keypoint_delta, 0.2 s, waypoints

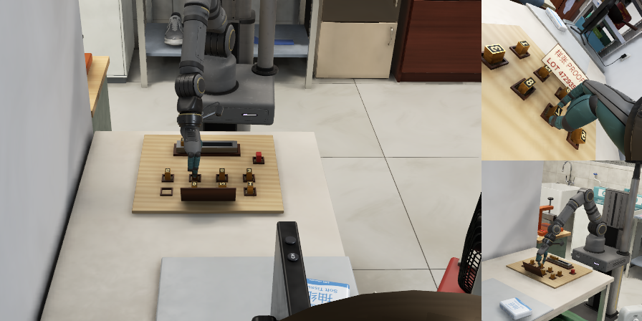R -94 962 1424, 0 100 0, 4 0 -100, 9, tips 13 23 105, 13 53 105, 5 37 62. Camera 1000, 1 55 84, 100 -3 0

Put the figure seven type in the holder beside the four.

R500485500501501491501501509t501509497i502488496m500500497
